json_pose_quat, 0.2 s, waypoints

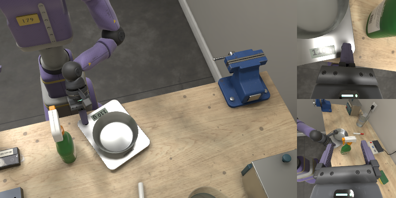R 336 -118 351, 34 89 -31, 91 -23 34, 68. L 350 70 37, 62 1 -79, 10 -99 7, 0. Camera 871 113 1037, -47 16 -87, 27 96 3
{"right": {"position": [0.336, -0.118, 0.351], "rotation": [0.237, -0.573, -0.573, -0.535], "gripper": 0.068}, "left": {"position": [0.350, 0.070, 0.037], "rotation": [0.016, 0.943, 0.061, 0.326], "gripper": 0.000}}

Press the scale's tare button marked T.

{"right": {"rotation": [0.237, -0.573, -0.574, -0.535]}, "left": {"position": [0.350, 0.070, 0.033]}}
